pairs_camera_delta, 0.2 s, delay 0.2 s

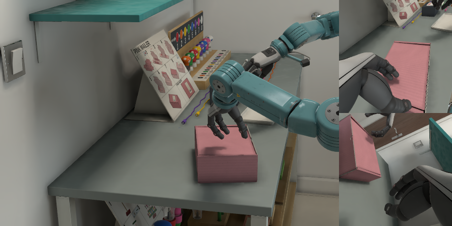R 255 -92 1823, -45 81 38, -72 -8 -69, 19, tips 16 31 123, 21 64 124, 4 67 124. L 173 53 1516, 46 78 43, 63 6 -78, 58, tips 15 -12 124, 21 -82 125, 3 -89 127. Base. Camera 653, -3 -95 -30

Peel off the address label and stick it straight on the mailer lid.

R: position x=+14 y=-38 z=+96 rotation rx=-7.2 ry=+15.2 rz=+4.7 grip=-7 thumb thumb_x=+0 thumb_y=+5 thumb_z=-1 index index_x=-1 index_y=-5 index_z=-1 middle middle_x=+1 middle_y=-3 middle_z=+0 | L: position x=-21 y=-18 z=-16 rotation rx=-3.2 ry=+1.9 rz=+7.0 grip=-3 thumb thumb_x=+0 thumb_y=+0 thumb_z=+0 index index_x=+0 index_y=+0 index_z=+0 middle middle_x=+2 middle_y=+6 middle_z=-1 | base forward=+0 left=+0 turn_left=+0.0
